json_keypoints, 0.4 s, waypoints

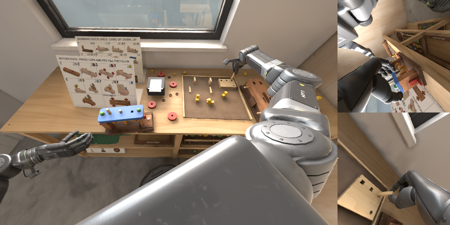R 450 -769 97, -17 -29 -94, 87 -50 0, 0, tips 15 36 124, 16 56 125, 7 44 68, -10 40 60, -21 40 55. L 415 220 114, 70 -65 -31, 70 71 10, 59, tips 15 -10 124, 22 -84 125, 4 -84 125, -12 -85 122, -27 -86 109. Base. Head -27 55. Camera 64 -35 604, 49 -26 -83, -46 -89 1
{"right": {"points": [470.1, -733.5, 209.9, 441.6, -763.6, 96.9, 458.9, -773.6, 96.9], "thumb": [14.9, 36.4, 123.8], "index": [16.2, 56.4, 125.2], "middle": [6.6, 43.7, 68.5], "ring": [-9.8, 40.2, 60.4], "little": [-20.8, 40.1, 54.7]}, "left": {"points": [330.8, 297.9, 151.0, 442.3, 248.4, 118.1, 386.9, 192.3, 110.1], "thumb": [14.6, -9.7, 124.1], "index": [21.5, -84.1, 125.0], "middle": [4.3, -83.9, 124.9], "ring": [-12.4, -84.9, 121.5], "little": [-27.2, -86.4, 109.1]}, "base": [0.0, 0.0, 0.000], "head": [-0.475, 0.968]}

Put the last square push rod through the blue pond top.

{"right": {"points": [502.8, -660.8, 252.8, 475.5, -692.0, 139.8, 493.2, -701.3, 139.8], "thumb": [16.0, 47.0, 120.1], "index": [17.1, 46.3, 121.3], "middle": [6.6, 43.7, 64.5], "ring": [-9.8, 41.2, 57.9], "little": [-21.0, 40.8, 52.1]}, "left": {"points": [330.8, 298.1, 150.9, 442.4, 248.5, 118.1, 386.8, 192.3, 110.1], "thumb": [14.9, -10.3, 124.7], "index": [21.4, -83.6, 125.4], "middle": [4.3, -83.8, 125.0], "ring": [-12.4, -84.8, 121.5], "little": [-27.1, -86.4, 109.1]}, "head": [-0.476, 0.967]}
